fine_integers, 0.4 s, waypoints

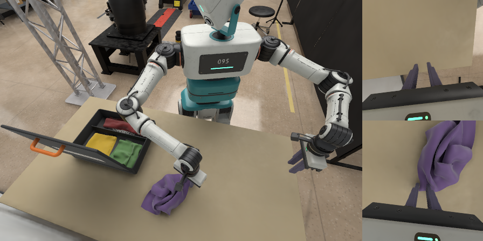R 521 -188 13, -1 -1 -100, -69 -72 1, 24. L 522 270 82, 0 0 -100, -93 36 0, 30. Base. Camera 746 -230 780, -61 4 -79, 10 99 -2
52102,-18811,1338,29105,-11629,-44,2376,52183,26962,8218,-17689,25885,18,3002,0,0,0

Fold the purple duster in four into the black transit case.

52102,-18815,1044,29161,-11655,-52,1881,52219,26953,8192,-17691,25889,25,3002,2,1,4
